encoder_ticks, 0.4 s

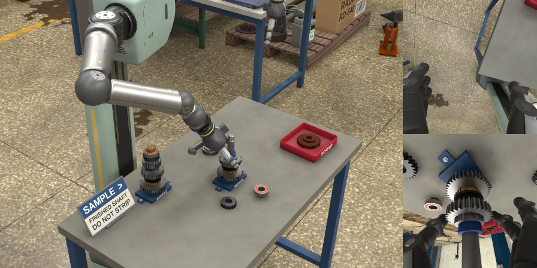R joints 86 68 -109 118 -36 -11 -4, 524 -225 923, 38 39 -84, -71 71 1, 68, tips 0 -45 145, 23 78 145, 0 41 147, -23 78 145. L joints 143 63 -137 113 -84 20 -139, 452 402 1106, -1 0 -100, 0 -100 0, 126, tips 0 76 145, 23 -74 147, 0 -74 147, -23 -74 147. Torso joints 790. Base. Camera 1088 -1655 2048, -35 75 -56, 91 43 0
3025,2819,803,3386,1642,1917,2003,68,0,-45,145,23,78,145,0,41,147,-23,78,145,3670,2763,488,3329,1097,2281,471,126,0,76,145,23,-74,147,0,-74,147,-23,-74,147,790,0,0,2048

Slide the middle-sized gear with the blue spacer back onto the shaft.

3022,2818,803,3381,1644,1922,1996,69,0,-46,145,23,78,144,0,41,148,-23,78,145,3669,2762,488,3328,1097,2281,471,126,0,76,145,23,-74,147,0,-74,147,-23,-74,147,790,0,0,2048
